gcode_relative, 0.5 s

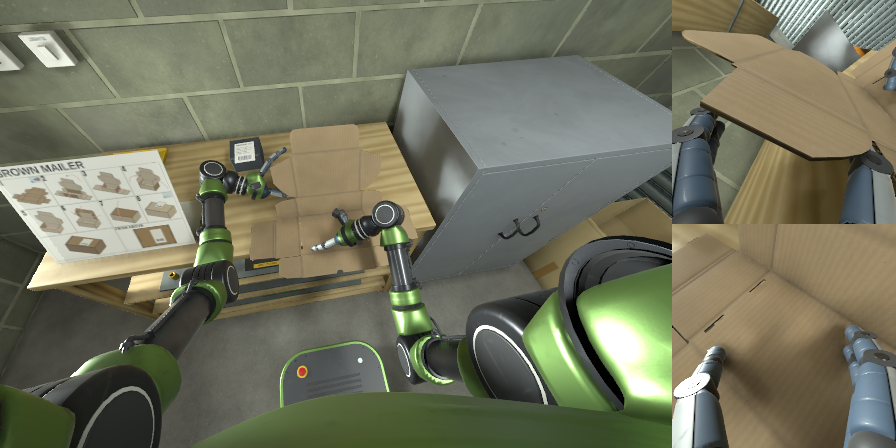R 510 -60 19, 54 44 -72, 67 -74 5, 126, tips 0 -76 145, 12 74 147, -12 75 146. L 687 40 136, 26 -96 7, -60 -22 -77, 126, tips 0 75 145, 12 -74 147, -12 -74 147. Base. Head -10 57. Camera 103 -11 694, 54 -9 -84, -17 -99 0

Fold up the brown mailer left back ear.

T2 G91 G1 X-57.4 Y0.8 Z3.1 A0.5 B-3.6 C0.3 S126.1
T2 M100 (thumb) 0.0 -0.8 0.9
